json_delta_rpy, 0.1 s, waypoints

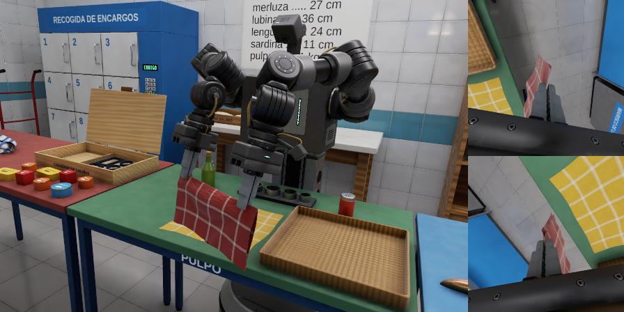R 677 -3 195, 29 -9 -95, -91 28 -31, 2. L 743 212 194, 29 -9 -95, 91 -29 31, 2. Base. Camera 1289 522 466, -82 -51 -26, -54 84 4

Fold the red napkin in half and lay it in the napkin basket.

{"right": {"position": {"x": -0.6, "y": 0.6, "z": 0.8}, "rotation": {"roll": -0.1, "pitch": 0.2, "yaw": -0.1}, "grip": 0.00}, "left": {"position": {"x": 0.2, "y": -0.9, "z": 0.1}, "rotation": {"roll": 0.0, "pitch": -0.1, "yaw": 0.0}, "grip": 0.00}, "base": {"forward": -0.2, "left": 0.0, "turn_left": 12.7}}
